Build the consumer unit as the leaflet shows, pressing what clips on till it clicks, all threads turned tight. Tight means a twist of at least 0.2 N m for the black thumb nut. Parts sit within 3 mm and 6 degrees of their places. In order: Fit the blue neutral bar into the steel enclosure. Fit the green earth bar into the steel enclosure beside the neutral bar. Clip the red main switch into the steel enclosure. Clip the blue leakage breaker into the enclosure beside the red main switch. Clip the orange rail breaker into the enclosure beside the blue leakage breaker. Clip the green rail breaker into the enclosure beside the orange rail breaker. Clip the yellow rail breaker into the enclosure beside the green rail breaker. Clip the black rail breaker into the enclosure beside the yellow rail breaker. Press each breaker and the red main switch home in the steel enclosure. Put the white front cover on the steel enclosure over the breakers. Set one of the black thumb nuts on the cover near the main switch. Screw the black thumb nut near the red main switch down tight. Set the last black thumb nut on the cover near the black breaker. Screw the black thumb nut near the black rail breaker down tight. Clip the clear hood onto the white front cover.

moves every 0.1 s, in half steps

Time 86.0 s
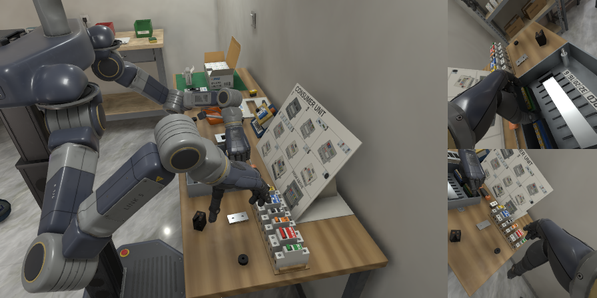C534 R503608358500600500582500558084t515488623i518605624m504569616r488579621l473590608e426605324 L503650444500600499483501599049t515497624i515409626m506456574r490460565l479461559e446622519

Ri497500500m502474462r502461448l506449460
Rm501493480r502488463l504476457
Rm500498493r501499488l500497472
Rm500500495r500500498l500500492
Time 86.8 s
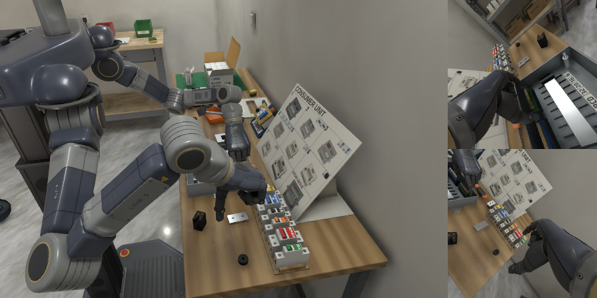C534 R506610359500600500584500554053t515499624i515590625m506544575r490540566l478539560e428606324 L503645444500600499482501598049t515497624i515409626m506456574r490460566l479461560e447620519

R559542523500524500500t500511500 L491418521500494500500e518468518
R567548526499528498500t500513500i501485499m500500498r500501499l500501499 L484422546500486500500
R570550527499530498500t500503500i500499500m500500499r500501500 L475438569500480500500
R570550529499530498500l501500500e544510520 L469456587500476500500
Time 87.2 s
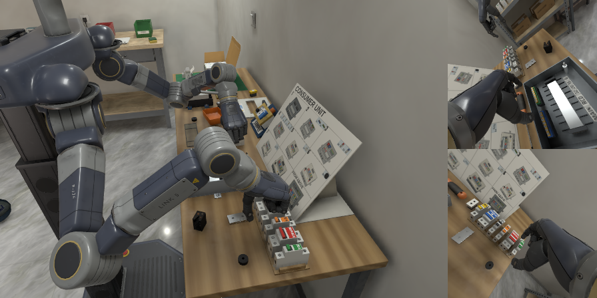C534 R521621364499600500593501536034t515512624i516578625m506544573r490540566l478539559e436609328 L500629453501600499473501596049t515497624i515409626m506456574r490460566l479461560e447616526

R569550528499528498500t500498500m500500501e542508522 L467472597501472502500
R555554521500524497500e531516524 L466480598501472502500
R539556514500516497500 L467480597500472500500
R521550509499510498500 L466478598500470500500
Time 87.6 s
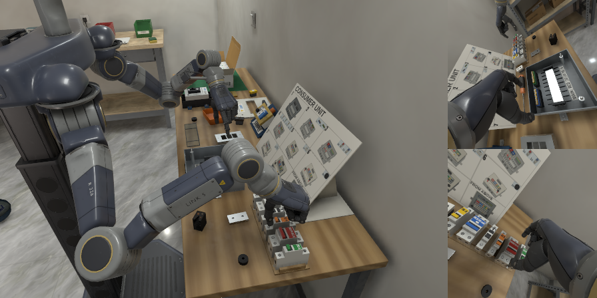C534 R534633368500600500598500520039t515510624i515584625m506544574r490541566l479539560e443612333 L494624475501600499453501588049t515497624i515409626m506456574r490460566l479461560e435620535

R505538503 L466480598501470502500
R498520501 L466480598501472502500e448504531
L468480598501472502500e449500530
L468480598501472502500e450498527
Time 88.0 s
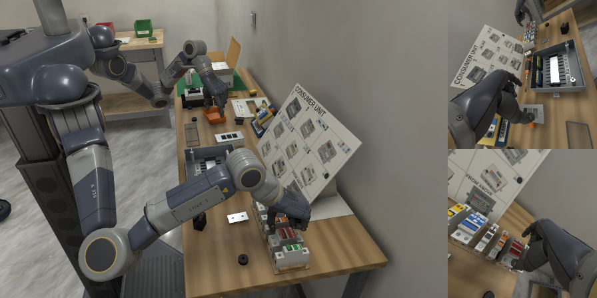C534 R535638369500600500598500518039t515510624i515584625m506544574r490541566l479539560e442615335 L487620493501600500437501577049t515497624i515409626m506456574r490460566l479461560e423622542

L467480597500472500500e442488537
R497500500 L467478597500470500500e435474548
L467480597501470502500e434472543
L467480597501472502500e442478531
